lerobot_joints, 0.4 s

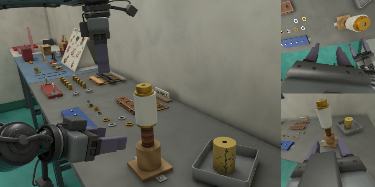R joints -20 23 -69 69 54 20 31, 195 -101 143, 87 35 -34, 37 -93 0, 60. L joints -19 3 -26 114 -42 -98 -129, 244 59 269, 0 0 -100, -28 -96 0, 56. Torso joints 756. Base. Camera 67 -605 417, 36 87 -33, 91 -41 -7
{"right_j1.pos": -19.9, "right_j2.pos": 22.9, "right_j3.pos": -69.2, "right_j4.pos": 68.9, "right_j5.pos": 53.6, "right_j6.pos": 19.9, "right_j7.pos": 31.4, "right_grip.pos": 64, "left_j1.pos": -18.9, "left_j2.pos": 3.5, "left_j3.pos": -25.7, "left_j4.pos": 114.4, "left_j5.pos": -42.2, "left_j6.pos": -97.8, "left_j7.pos": -128.9, "left_grip.pos": 60, "t1.pos": 756.4, "forward.pos": 0.0, "left.pos": 0.0, "turn_left.pos": 0.0}

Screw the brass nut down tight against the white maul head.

{"done": true}
